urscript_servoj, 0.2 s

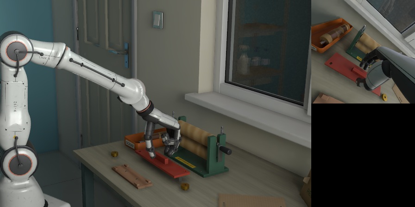R joints 32 -4 123 6 28 -26, 524 -240 830, 0 0 -100, 92 -39 0, 45, tips 21 33 176, 34 100 178, 9 98 178, -14 57 94, -31 56 84. Torso joints 312. Base. Camera -837 -1188 1485, 78 56 -27, 58 -81 1
servoj([0.5556, -0.0679, 2.1502, 0.0962, 0.4958, -0.4564])
rq_move(170)
set_thumb([0.021, 0.033, 0.176])
set_index([0.034, 0.100, 0.178])
set_middle([0.009, 0.098, 0.178])
set_ring([-0.014, 0.057, 0.094])
set_little([-0.031, 0.056, 0.084])
set_torso([0.312])
set_base([0.000, 0.000, 0.0000])

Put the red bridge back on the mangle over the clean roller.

servoj([0.5548, -0.0601, 2.1571, 0.1062, 0.4780, -0.4566])
rq_move(184)
set_thumb([0.021, 0.036, 0.176])
set_index([0.034, 0.096, 0.178])
set_middle([0.009, 0.093, 0.178])
set_ring([-0.014, 0.058, 0.094])
set_little([-0.030, 0.056, 0.084])
set_base([0.000, 0.000, 0.0001])
